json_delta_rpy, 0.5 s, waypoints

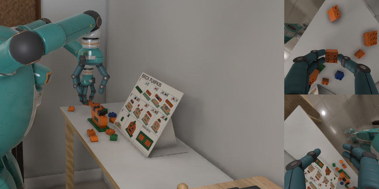R 338 -307 326, 1 1 -100, -92 39 -1, 56, tips 0 -37 146, 12 36 147, -12 36 147. L 377 398 76, 0 0 -100, 65 76 0, 27, tips 0 22 145, 12 -22 146, -12 -22 147. Base. Camera 234 -1679 681, 20 94 -26, 98 -19 4

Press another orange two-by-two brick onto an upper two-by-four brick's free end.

{"right": {"position": {"x": 0.0, "y": 0.0, "z": -0.1}, "thumb": {"thumb_x": 0.0, "thumb_y": -0.3, "thumb_z": 0.1}, "index": {"index_x": 0.0, "index_y": 0.1, "index_z": -0.1}, "middle": {"middle_x": 0.0, "middle_y": 0.3, "middle_z": 0.5}}, "left": {"position": {"x": 26.1, "y": -94.6, "z": 34.4}, "rotation": {"roll": -0.1, "pitch": 0.0, "yaw": -31.4}, "grip": 0.10, "thumb": {"thumb_x": 0.0, "thumb_y": -8.1, "thumb_z": -2.6}, "index": {"index_x": 0.0, "index_y": 6.9, "index_z": -1.8}, "middle": {"middle_x": 0.0, "middle_y": 6.3, "middle_z": -1.8}}, "base": {"forward": 0.1, "left": 0.1, "turn_left": 0.0}}
